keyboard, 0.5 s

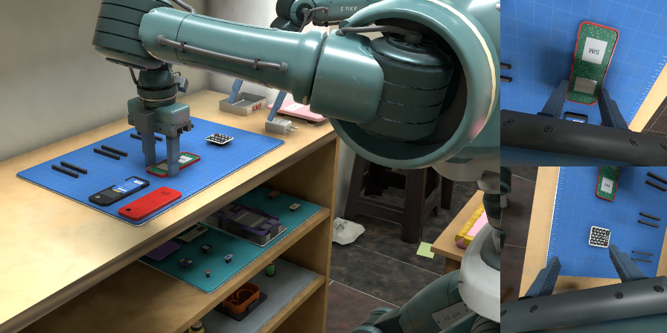R 7 372 1110, -40 90 -17, -91 -36 20, 76. L -160 438 965, 0 100 -1, 81 0 -58, 46. Base. Camera 458, 0 41 91, 100 -1 0

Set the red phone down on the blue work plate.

R> d33 r3 w35 i23 q1 l5 L> f2 x4
